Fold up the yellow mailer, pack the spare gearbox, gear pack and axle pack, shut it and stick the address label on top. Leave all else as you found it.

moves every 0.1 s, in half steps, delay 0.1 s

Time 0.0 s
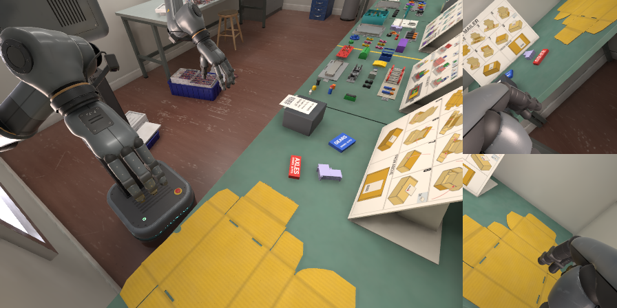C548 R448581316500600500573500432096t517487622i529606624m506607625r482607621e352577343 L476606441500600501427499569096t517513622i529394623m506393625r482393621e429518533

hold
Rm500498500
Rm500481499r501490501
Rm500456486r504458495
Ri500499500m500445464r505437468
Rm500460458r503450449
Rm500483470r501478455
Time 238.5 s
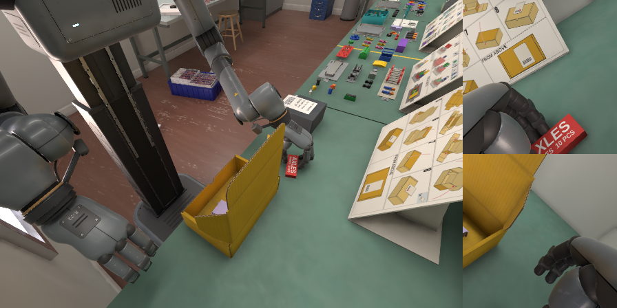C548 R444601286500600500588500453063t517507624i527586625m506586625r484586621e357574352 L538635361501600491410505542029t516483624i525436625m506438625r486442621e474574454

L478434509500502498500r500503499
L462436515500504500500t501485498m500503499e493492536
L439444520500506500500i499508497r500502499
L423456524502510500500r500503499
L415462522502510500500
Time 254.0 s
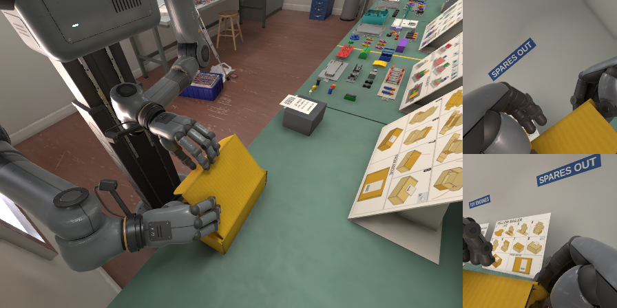C548 R479605309554557562584459465002t514533623i524550620m506553626r487554622e360573332 L473596329551579467433561543051t516488624i526421625m506421625r485421621e462579440

R492518508483498474500 L522542487506500508500t499503500
R492520508481500471500t507533485i500496499m500479488 L522538487506500510500t500500499
R490520508481500471500 L518536489511500518500t500498500
R490522508483500474500 L514536490515500524500t501496500
R490526508483500474500 L506534496511502518500t501495500
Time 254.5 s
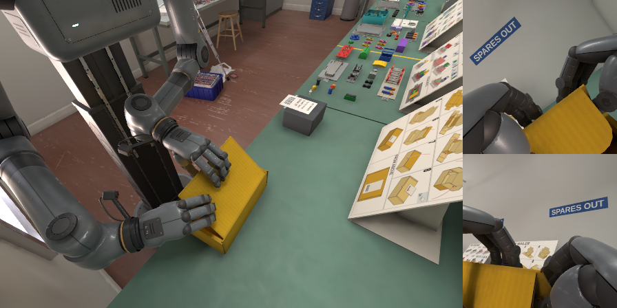C548 R476608311568550553569432476002t516534623i524552621m506552626r487552621e363576341 L477607326540588474426548547055t515493623i526421625m506421625r485421621e461579438

R490528508481500471500e516504508 L498530502506500510500t502493500
R490530506481502471500e514502494 L490526506t502492500
R490530506483502474500e514502490 L486524508500500500500i500504499m500503499r500504500
R496522502488502484500e510502492 L492516506t501493500i500506499r501506500
Lm500506499
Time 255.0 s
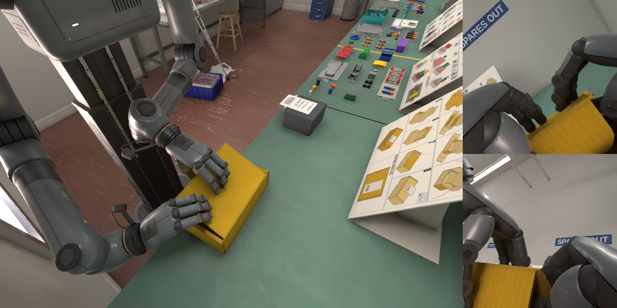C548 R473613313580538546548413490002t516534623i524552622m506552626r487551621e368577343 L475614328535591477424541550054t516490623i526421624m506419625r485423621e459579439

L500502500500500500500t500493500r500501500
hold
Rt503524491i500496498m500486492r500495498
Rt501509497i500499499m500494497r500498499 L496502504502502504500
Rt500499500i500501500m500501500r500501500 L492500508504502506500t499494500
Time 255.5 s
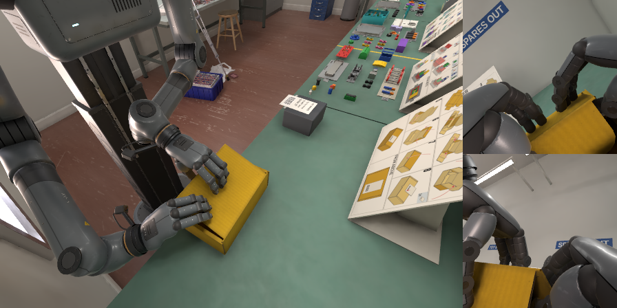C548 R473613313580538546547413490002t516534623i524552621m506552626r487551621e368577342 L475614328535591477424542550052t516490624i526422624m506420625r485423621e459579439

Rt500499500 L494500506
R500502496t500499500i500502501m500502500r500502500 Li500504500
R486496488t500499500i500503501m500502500r500503500 Lr500501500
R469488479500500500500t500497499i501507501m500507499r500504499
R455482473t501493499i501513502m500513499r499510500
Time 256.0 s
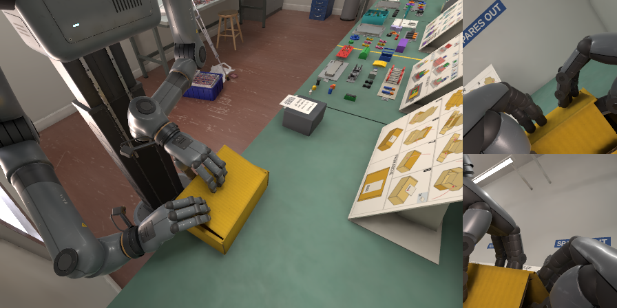C548 R471613311580539545548413490010t516528624i524555622m506555626r487554621e367577342 L474614329533592478423540551051t516489624i526422625m506420625r485424621e458579440

R449480473498498502500m500512499r499509500 Lr500501500
R465480475488492508500r499510501
R488480484480484515500t500502501m500502500
R504482488477482519500 L500502500
R512486492475482519500r500501500 L500502500502500504500r500501500
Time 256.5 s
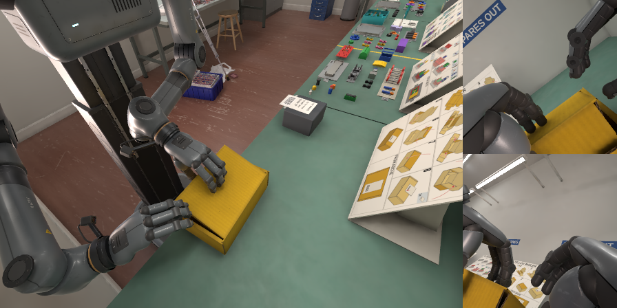C548 R463608305571553547557418506027t517524624i525567624m506568625r486567621e359573335 L474614329533592478423540551051t515489624i526422625m506420625r485424621e458579440

R516486494475482519500 L502500502510500512500e500500496
R516486496476484517500 L504498504515500522500
R508492496486492510500 L504498504517500528500r500501500
L504502504519500529500i500502500
L504502504519500529500t502493500i500503500r500501500e503500476
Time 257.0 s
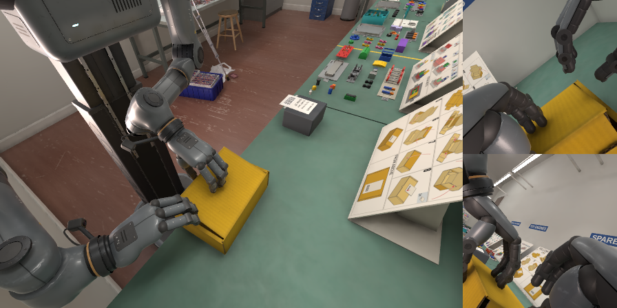C548 R465606303559568544564428525026t517526624i525567624m506568625r486568621e358570327 L474614330516598489418520554049t515488624i526424625m506421624r485425621e457579438

R500500500500500500500 L504504502519500529500t502492500i500504500m500505500r500501500
L504510500519500529500t502494500
L502518500519500527500t501496500
L500524498517500524500t500497499i500503500m500504500r500501500
L500518500513500520500t500502500i500496500m500497500r500496500
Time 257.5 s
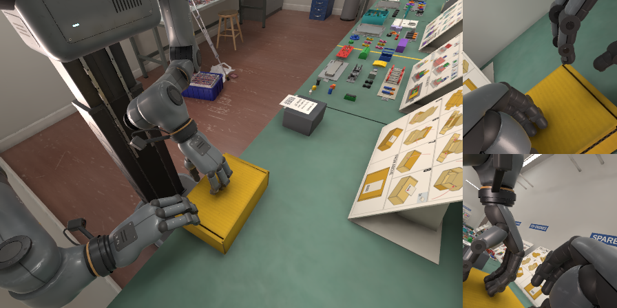C548 R465606303559568544565428525026t517526624i525567624m506568625r486568621e358570327 L473616331491599507417489555039t517482624i526427625m506426624r485426621e456579431

L510478508504500506500t500504500i501493500m500495500r499494500
L514460514498500498500i501491500
R502500502 L510470506t500502500i500496500r500498500
L502492502i500500501
R500500500 L500498500500500498500i500502500
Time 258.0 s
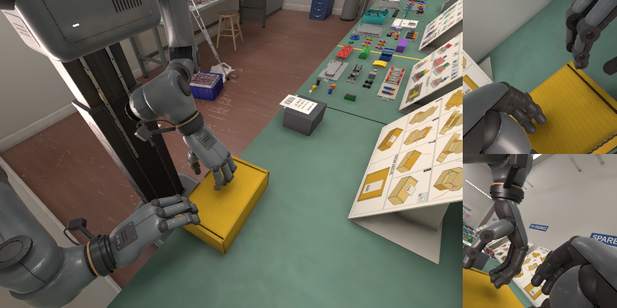C548 R465606304559568544564428525026t517526624i525567624m506568625r486568621e358570327 L475612332486599509418483555048t517485624i527419625m506421624r485421621e455579430

Re496496492
hold
L500500500
hold
R500500502 L502494502
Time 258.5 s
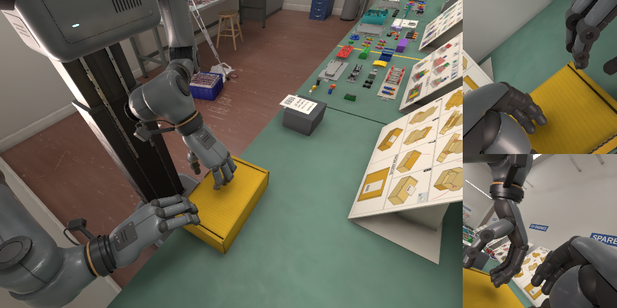C548 R465606303559568544564428525026t517526624i525567624m506568625r486568621e357570326 L475612332487599509418484555047t517486624i526422625m506421624r485421621e455579430

R500498504 L504484506498500498500e516500506
L521488519492502490500e527502533
L545500535485502478500e526502567
L561508546479500471500e526496587
L569510550477502469500
